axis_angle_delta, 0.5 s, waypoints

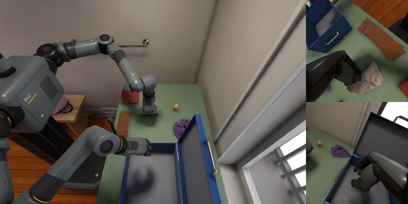R 583 -171 193, -1 26 -96, 100 2 -1, 22, tips 17 27 123, 25 66 125, 6 66 124, -14 66 121. L 589 126 94, 0 50 -87, -2 87 50, 0, tips 15 -35 124, 24 -49 124, 6 -49 125, -13 -47 121. Base. Camera 666 -450 825, -5 65 -76, 100 5 -2

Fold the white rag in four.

right position: -0.1 0.0 0.1; rotation: -0.93 -0.36 -0.10 0.4; gripper: 2.2; thumb: 0.0 0.0 0.1; index: 0.0 0.0 0.0; middle: 0.0 0.0 0.0; ring: 0.0 0.0 0.0
left position: 0.2 -4.0 -3.0; rotation: 0.81 -0.48 -0.34 0.1; gripper: 0.1; thumb: 0.3 -2.2 -0.8; index: -0.1 1.2 -0.4; middle: 0.0 0.6 -0.3; ring: 0.0 0.0 0.0
base: 0.0 0.0 0.0
